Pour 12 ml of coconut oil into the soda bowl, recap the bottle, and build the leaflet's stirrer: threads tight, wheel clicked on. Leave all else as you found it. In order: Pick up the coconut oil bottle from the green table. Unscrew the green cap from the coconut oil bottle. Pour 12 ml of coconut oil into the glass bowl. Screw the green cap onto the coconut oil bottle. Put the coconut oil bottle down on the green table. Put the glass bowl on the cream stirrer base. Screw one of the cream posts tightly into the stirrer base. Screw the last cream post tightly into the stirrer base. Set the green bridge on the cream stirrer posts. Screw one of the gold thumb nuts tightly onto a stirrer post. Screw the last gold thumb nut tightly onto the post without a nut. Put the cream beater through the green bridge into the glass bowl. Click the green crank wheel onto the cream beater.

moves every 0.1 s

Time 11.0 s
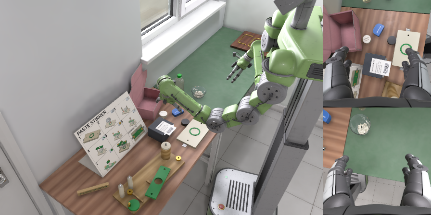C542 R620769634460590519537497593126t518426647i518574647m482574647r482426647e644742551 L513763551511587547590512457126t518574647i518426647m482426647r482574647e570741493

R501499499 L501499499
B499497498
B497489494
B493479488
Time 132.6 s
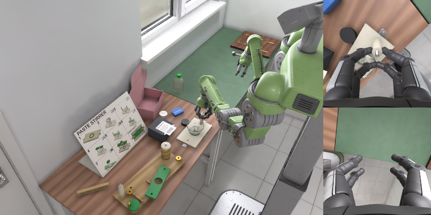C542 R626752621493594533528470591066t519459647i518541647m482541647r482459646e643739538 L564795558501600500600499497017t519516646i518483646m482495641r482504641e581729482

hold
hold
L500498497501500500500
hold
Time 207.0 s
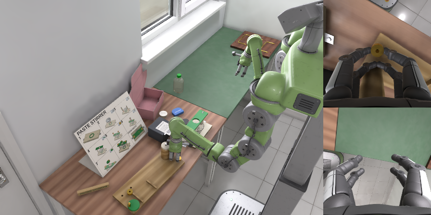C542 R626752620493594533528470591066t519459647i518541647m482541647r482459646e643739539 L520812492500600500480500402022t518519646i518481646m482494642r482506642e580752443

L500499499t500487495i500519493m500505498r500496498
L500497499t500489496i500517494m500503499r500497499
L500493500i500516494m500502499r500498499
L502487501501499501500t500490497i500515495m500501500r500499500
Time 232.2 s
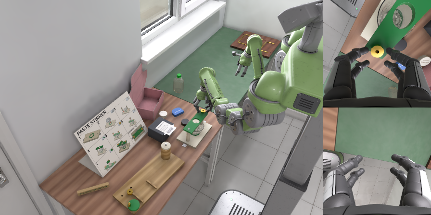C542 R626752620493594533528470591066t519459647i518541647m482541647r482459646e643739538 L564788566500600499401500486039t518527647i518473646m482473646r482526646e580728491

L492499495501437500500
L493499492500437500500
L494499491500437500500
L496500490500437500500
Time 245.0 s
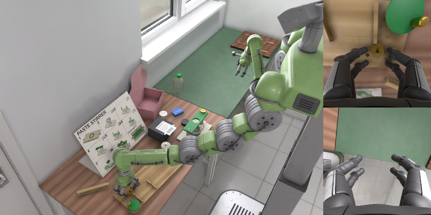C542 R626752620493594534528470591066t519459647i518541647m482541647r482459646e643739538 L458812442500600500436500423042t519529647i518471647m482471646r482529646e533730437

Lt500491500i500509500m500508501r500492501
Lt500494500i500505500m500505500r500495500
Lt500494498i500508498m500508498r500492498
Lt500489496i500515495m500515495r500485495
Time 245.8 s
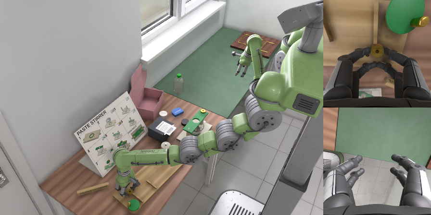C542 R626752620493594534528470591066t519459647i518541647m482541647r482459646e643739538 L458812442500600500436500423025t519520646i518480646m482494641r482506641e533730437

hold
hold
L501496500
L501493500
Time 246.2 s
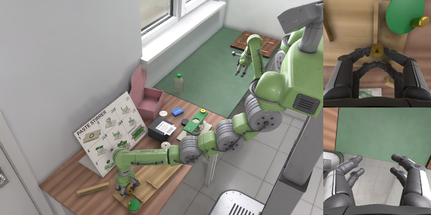C542 R626752620493594534528470591066t519459647i518541647m482541647r482459646e643739538 L458812442500600500436500423024t519520646i518479646m482494641r482506641e533730437

L502487501500499501500
L505483503500497502500
L511479509500494504500
L517477516501490507500
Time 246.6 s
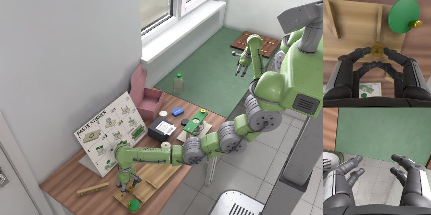C542 R626752620494594534528469591066t519459647i518541647m482541647r482459646e643739538 L459807443498600500438499421024t519520646i518479646m482494641r482506641e538733437

L524476525503486510500
L530477530505482511500
L533477533507480511500
L533478534508479510500
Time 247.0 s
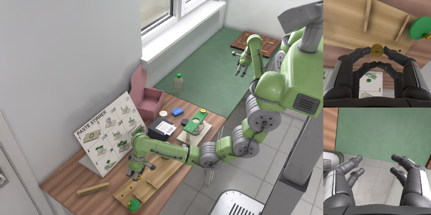C542 R626752620494594534528470591066t519459647i518541647m482541647r482459646e643739538 L469797453484599503457495410024t519520646i518479646m482494641r482506641e557743439

L533479535509480509500
L533480535511480507500
L534481534511481504500
L534481534511481501500
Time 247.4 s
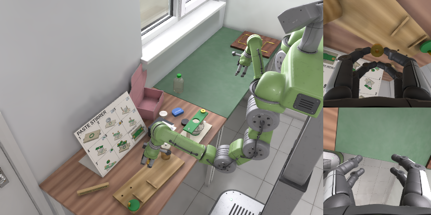C542 R626752620493594533528470591066t519459647i518541647m482541647r482459646e643739539 L484787469469595510487506401024t519520646i518479646m482494641r482506641e573748439

L534483535511481498500
L534485535512481496500
L534487535511481495500
L535489535510481494500
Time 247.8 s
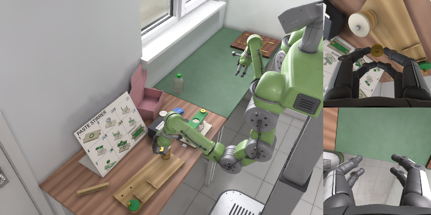C542 R626752620493594533528470591066t519459647i518541647m482541647r482459646e643739539 L498781484469594515515521403024t519520646i518479646m482494641r482506641e580749439

L536492536509481492500
L536494536508481491500
L536497535506481489500
L535499535504481487500
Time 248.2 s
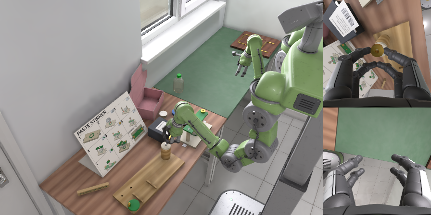C542 R626752620493594533528470591066t519459647i518541647m482541647r482459646e643739539 L513778499476595518543527414024t519520646i518480646m482494641r482506641e582749442

L535501536501481486500
L535504536498480486500
L535506535495480487500
L534507533494481488500
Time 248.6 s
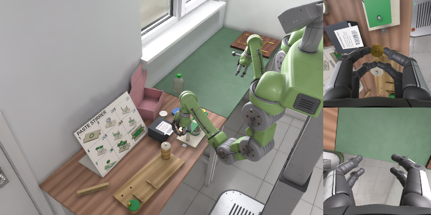C542 R626752620493594533528470591066t519459647i518541647m482541647r482459646e643739539 L527780513490599510570514430024t519520646i518480646m482494641r482506641e578747451

L529507528494484491500
L523506521494487493500
L514504513496492496500
L508502506498496498500
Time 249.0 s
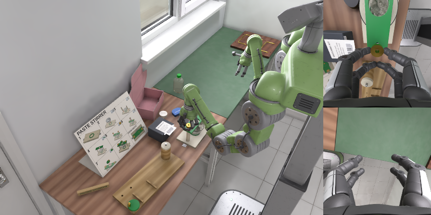C542 R626752621493594533528470591066t519459647i518541647m482541647r482459646e643739538 L537783523499600500583501444024t519520646i518480646m482494641r482506641e576744460

L503501501500498499500
L501499499
hold
L500499499
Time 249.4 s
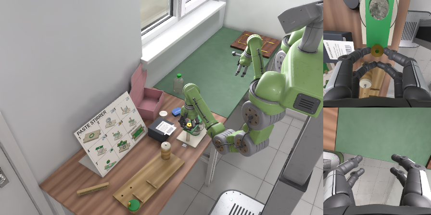C542 R626752620493594533528470591066t519459647i518541647m482541647r482459646e643739538 L538783524500600500584500446024t519520646i518480646m482494641r482506641e576744460

hold
hold
hold
hold
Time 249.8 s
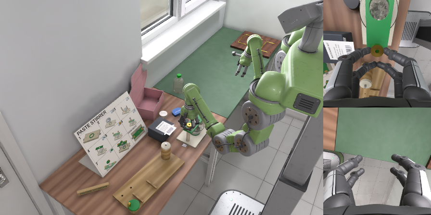C542 R626752620493594533528470591066t519459647i518541647m482541647r482459646e643739539 L538783524500600500584500446024t519520646i518480646m482494641r482506641e576744461

L500499497
hold
hold
hold
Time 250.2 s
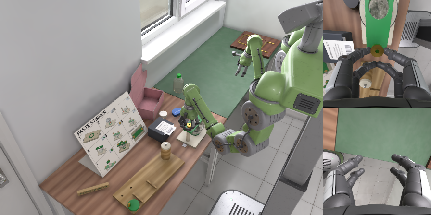C542 R626752620493594533528470591066t519459647i518541647m482541647r482459646e643739538 L538783523500600500584500446024t519520646i518480646m482494641r482506641e576744460

L500500499500498500500
L500500498500495500500
L501501497500491500500
L502502497501488500500
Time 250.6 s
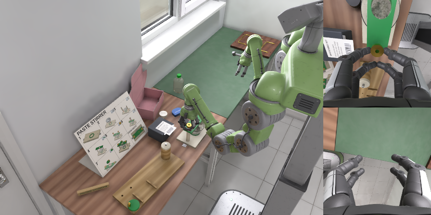C542 R626752620493594533528470591066t519459647i518541647m482541647r482459646e643739539 L538784523500600499587500451024t519520646i518480646m482494641r482506641e576744460

L503503498501488500500
L502504498500490500500
L501506498
L500506498500498500500
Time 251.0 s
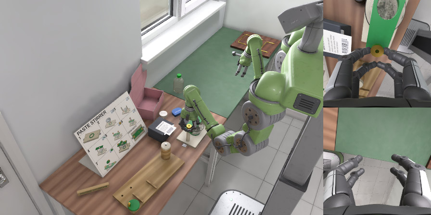C542 R626752620493594533528470591066t519459647i518541647m482541647r482459646e643739539 L539786523500600500593500464024t519520646i518480646m482494641r482506641e576745459

L501505499
L500502499
L500501499501500500500
hold
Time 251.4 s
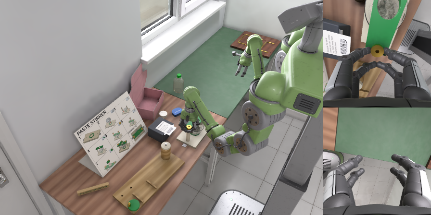C542 R626752620493594533528470591066t519459647i518541647m482541647r482459646e643739539 L539787523500600500593500464024t519520646i518480646m482494641r482506641e577746459

hold
L497500501500523500500t500483494i500524490m500508497r500492497
L494500503500547500500t500474488i500536481m500520489r500481489
L494500505500560500500t500471486i500540478m500523486r500477486
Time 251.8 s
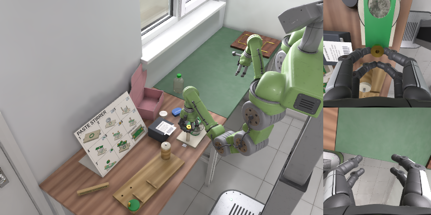C542 R626752620493594533528470591066t519459647i518541647m482541647r482459646e643739539 L538787524500600500578500437024t519520646i518480646m482495641r482506641e576745460

L495500506500562500500t500470486m500523486r500477486
L496500508500562500500t500472487m500521487r500478487
L498500508500563500500t500474488i500537480m500520488r500480488
L501500508501563500500t500475489i500535482m500518490r500482490
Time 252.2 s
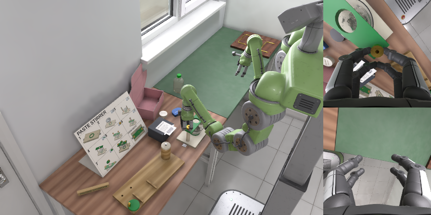C542 R626752620493594533528470591066t519459647i518541647m482541647r482459646e643739539 L536787527501600500501500400022t519519646i518481645m482495641r482505641e574742463

L503500508501563500500t500476490i500534484m500517491r500483491
L505500507501563501500t500477490i500533484m500516491r500484491
L507500506500563501500i500532485m500515492r500485492
L508500504500563500500t499478491i500531486m500514493r500486493
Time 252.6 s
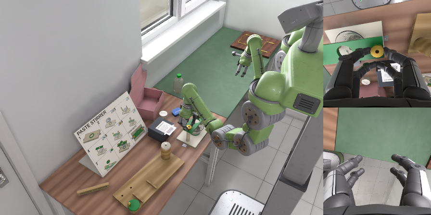C542 R626752620493594533528470591066t519459647i518541647m482541647r482459646e643739539 L537787530500600500430501428022t519519646i518481646m482495641r482505641e574740464

L510500503500563500500t499479491i500530486m500513493r500487493
L510500501501563500500t499480492i500529487r500488494
L510500498501563500500i500528487m500512494
L510500496500562500500m500511494r500489494
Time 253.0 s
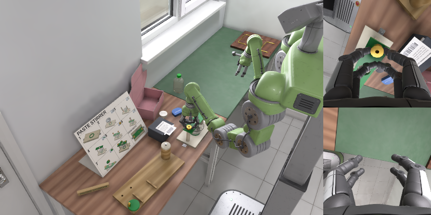C542 R626752620493594533528470591066t519459647i518541647m482541647r482459646e643739539 L541787531500600500402500521022t518519646i518481646m482495641r482506641e576738464

L509501494500563500500
L508501492500563499500t500481493i500527489m500511495r500489495
L507500491500563499500m500510495r500490495
L504500490500562500500i500526489
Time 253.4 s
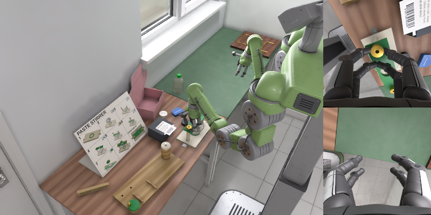C542 R626752620493594533528470591066t519459647i518541647m482541647r482459646e643739539 L544787529500600499455501589022t518519646i518481646m482495642r482506642e578736461

L502500489500563500500t500482493
L500501489500563500500t500483493i500525490m500508496r500492496
L498501489500563499500t500484494i500523491m500507497r500493497
L496500490500563499500m500506497r500494497
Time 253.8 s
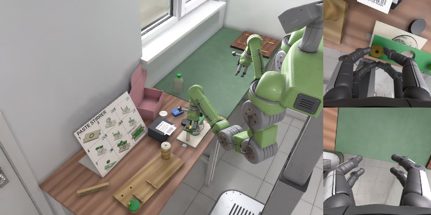C542 R626752620493594533528470591066t519459647i518541647m482541647r482459646e643739539 L545787525500600499541501591023t518519646i518480646m482494642r482506642e580734457

L494501491500563500500t500485494i500522491
L493501493500561500500m500506497r500494497
L492501494500555500500
L495501496500536500500
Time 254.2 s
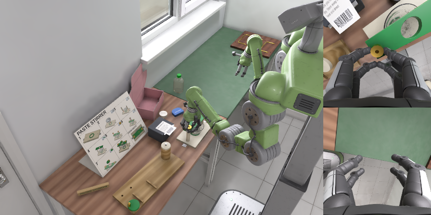C542 R626752620493594533528470591066t519459647i518541647m482541647r482459646e643739539 L542788523500600500596500529023t519519646i518480646m482494642r482506642e579731456

hold
hold
hold
Lt500492498i500512497m500503499r500497499
